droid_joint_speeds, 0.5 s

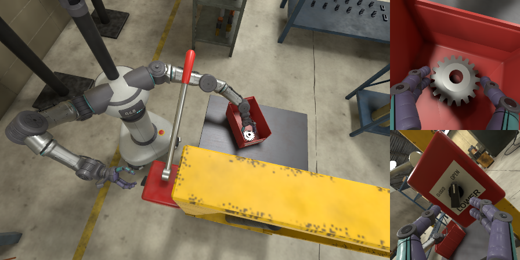R joints 152 32 9 117 112 -52 -30, 419 -119 335, 70 71 12, 57 -44 -70, 34, tips 0 -23 96, 8 22 97, -8 22 97. L joints 81 56 56 33 -13 -35 27, 449 481 31, 67 -6 -74, -8 -100 0, 59, tips 0 36 96, 8 -34 97, -8 -35 97. Torso joints 20. Camera 621 -20 1022, -32 24 -92, 54 84 3

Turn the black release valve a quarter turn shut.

[-0.16, -0.15, 0.16, -0.19, 0.13, 0.04, 0.02, 0.65, 0.000, -0.001, 0.000, 0.000, -0.001, 0.000, 0.000, -0.001, 0.000, 0.90, 0.27, -0.39, 0.58, -0.72, -0.07, 0.66, 0.07, 0.000, 0.015, 0.000, 0.000, -0.017, 0.000, 0.000, -0.017, 0.000, -0.001]
